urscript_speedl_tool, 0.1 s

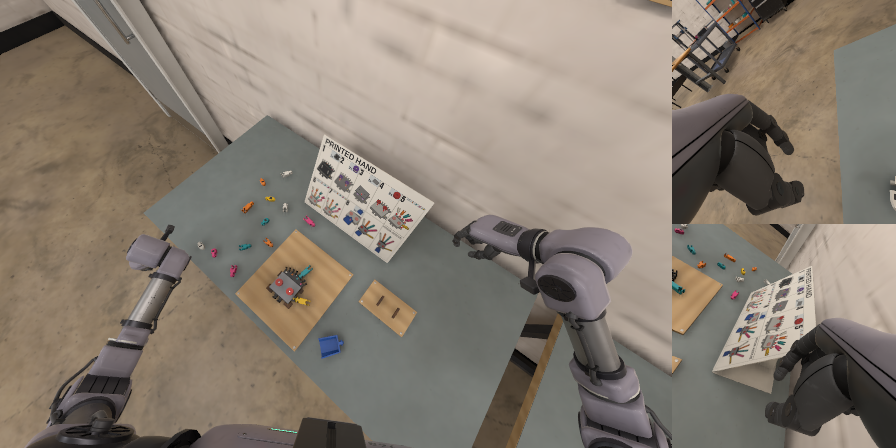R 328 545 167, 0 100 0, -62 0 78, 13, tips 15 27 124, 22 66 125, 5 44 74, -11 40 66, -27 38 59. L -591 759 193, 0 100 0, 99 0 -14, 17, tips 15 -24 124, 22 -69 126, 5 -43 74, -11 -40 66, -27 -38 60. Base. Camera 843, 0 92 39, 100 0 0

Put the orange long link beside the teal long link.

speedl(in_tool([0.000, 0.000, 0.000, 0.00, 0.00, 0.00]), a=5) # right
rq_move(219) # right
set_thumb([0.000, 0.000, 0.000]) # right
set_index([0.000, 0.000, 0.000]) # right
set_middle([0.000, 0.000, 0.000]) # right
set_ring([0.000, 0.000, 0.000]) # right
set_little([0.000, 0.000, 0.000]) # right
speedl(in_tool([0.000, 0.000, 0.000, 0.00, 0.00, 0.00]), a=5) # left
rq_move(210) # left
set_thumb([0.000, 0.000, 0.000]) # left
set_index([0.000, 0.000, 0.000]) # left
set_middle([0.000, 0.000, 0.000]) # left
set_ring([0.000, 0.000, 0.000]) # left
set_little([0.000, 0.000, 0.000]) # left
set_base([0.163, -0.081, -0.53])
